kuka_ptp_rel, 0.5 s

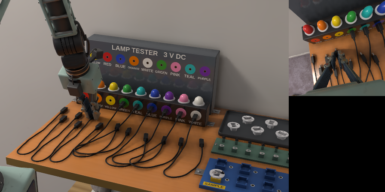R joints 5 50 -2 99 -19 6 26, 654 -82 23, 42 -10 -90, -23 -97 0, 11. Torso joints 377. Camera -472 -319 610, 90 7 -42, 9 -100 2

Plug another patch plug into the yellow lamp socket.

PTP_REL {A1 2.29, A2 -2.06, A3 1.91, A4 -0.47, A5 -0.26, A6 2.56, A7 -1.42}
GRIP(0.0)
